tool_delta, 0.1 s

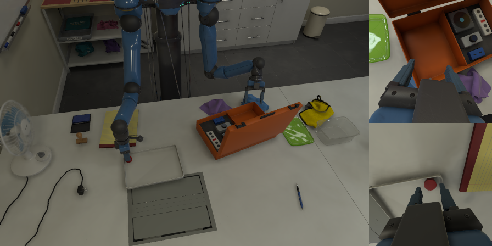R -312 1128 802, 0 100 0, -23 0 97, 46. L 407 1046 1128, -8 82 -57, -99 0 13, 80. Base. Camera 1182, 0 74 67, 100 0 0

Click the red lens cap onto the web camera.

R499500503 B500500500
